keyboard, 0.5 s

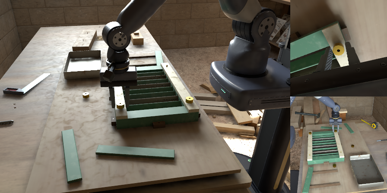R -82 424 721, 0 100 0, -100 0 -8, 33. Base. Camera 520, 0 48 88, 100 0 0

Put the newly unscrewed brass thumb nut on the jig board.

> e56
